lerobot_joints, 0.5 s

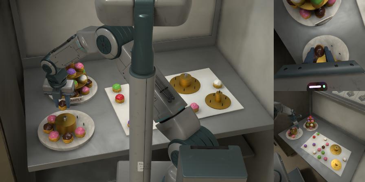R joints -46 47 5 84 -17 45 66, 481 447 82, 17 -2 -99, -9 -100 0, 32. Torso joints 538. Camera -719 163 1068, 79 0 -61, 0 -100 1
{"j1.pos": -46.5, "j2.pos": 46.7, "j3.pos": 4.9, "j4.pos": 84.1, "j5.pos": -16.7, "j6.pos": 44.8, "j7.pos": 66.1, "grip.pos": 29, "t1.pos": 537.6}

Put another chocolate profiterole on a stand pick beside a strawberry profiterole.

{"j1.pos": -47.0, "j2.pos": 50.2, "j3.pos": 4.0, "j4.pos": 84.6, "j5.pos": -17.2, "j6.pos": 40.8, "j7.pos": 67.1, "grip.pos": 26, "t1.pos": 537.5}
